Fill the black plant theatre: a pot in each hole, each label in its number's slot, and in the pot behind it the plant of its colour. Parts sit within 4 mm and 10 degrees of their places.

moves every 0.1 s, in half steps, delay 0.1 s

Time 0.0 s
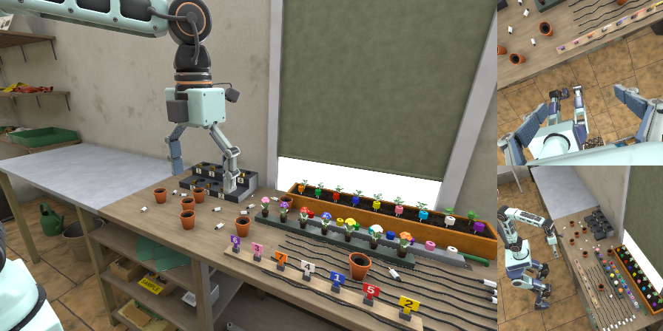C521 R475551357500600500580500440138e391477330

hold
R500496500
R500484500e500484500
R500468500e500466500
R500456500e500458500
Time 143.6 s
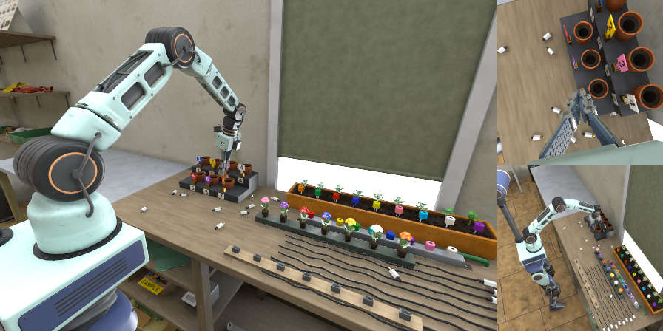C521 R470599489478596517549496587002e451485410

R499510501
R501504499
hold
hold
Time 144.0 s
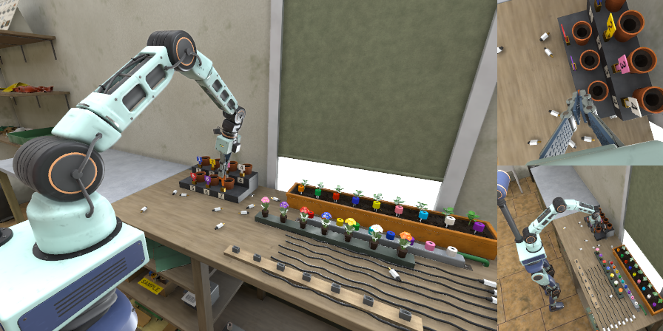C521 R470600489478596518550495587002e451486410

R500500500
R500502500
R499508499
R499516499
R500520500
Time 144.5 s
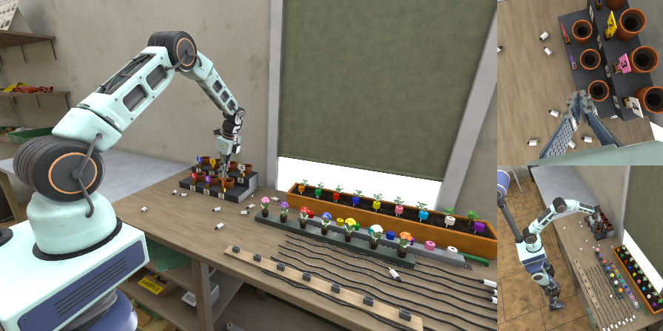C521 R470602489478596518550495587002e452486411

R500520500
R500520500
R500520500
R503514500
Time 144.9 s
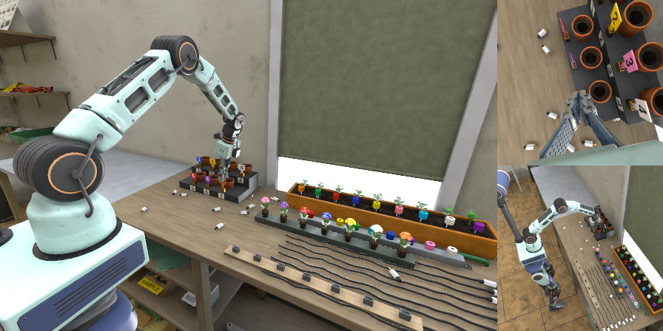C521 R470606489478596518550495587002e453489412

hold
R501502499
hold
hold
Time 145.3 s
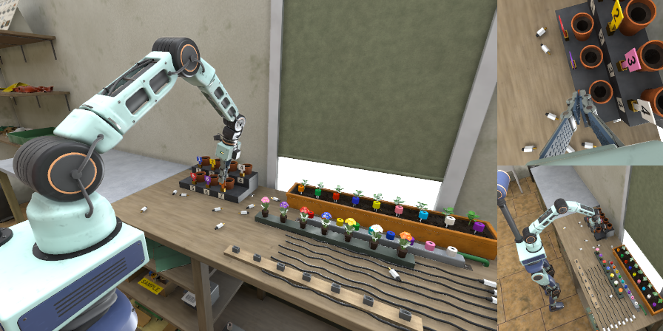C521 R470607489478596518550495587002e453489412

hold
R503500500499500499510
hold
R499500501
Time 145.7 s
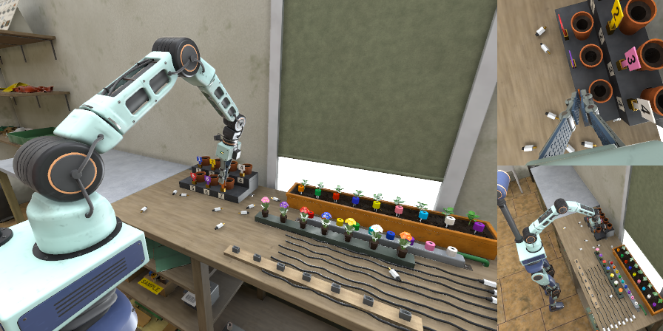C521 R470607489478596518550495587011e453489412

hold
R500494500
R500482500
R507470493
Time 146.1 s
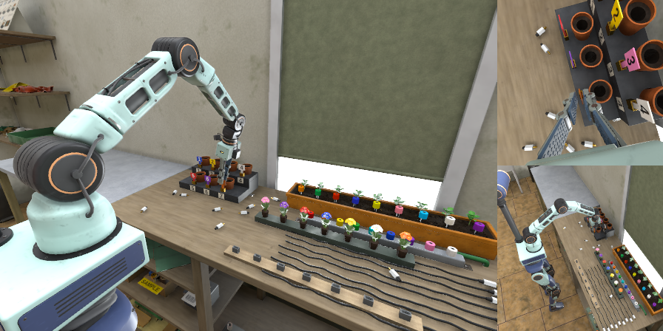C521 R470605489478596518550495587016e452488412

R521464481501504499500
R542466466501512499500
R559474451500522497500
R569486444501530496535
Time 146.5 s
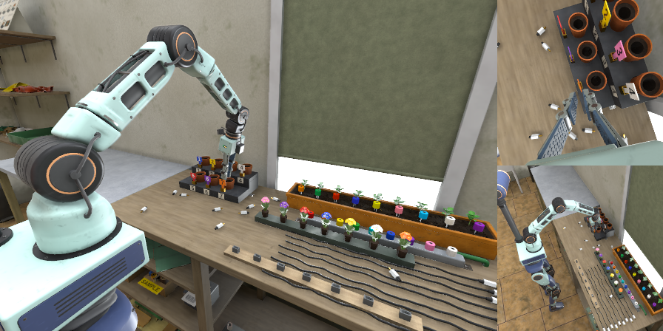C521 R479598482482596520557494582016e453482405

R566492447503534497500
R563496447503536497500
R563496447503536497500e501478473
R566496447504536499500e504480473
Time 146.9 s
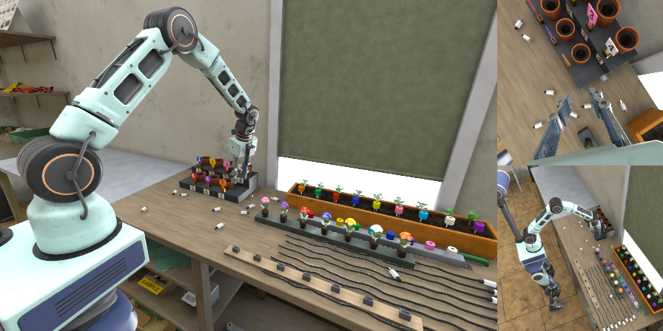C521 R493597470491596527577490563051e455476398

R565496449506536497500e508484472
R565498449507536499500e511486469
R563496447507534499500
R563496447508534500500
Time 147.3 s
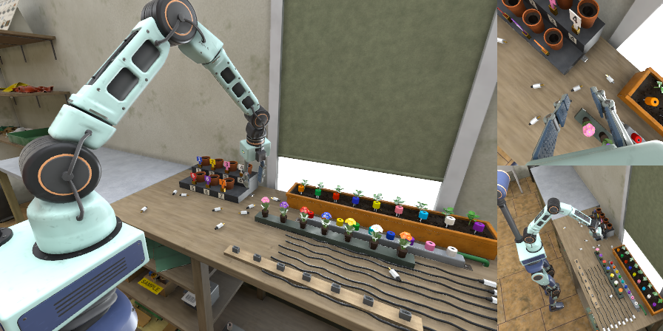C521 R507596458500594533591486539051e457473391

R566496447508536500500
R565496449509534503500
R563496450510534501500
R566496447511534503500
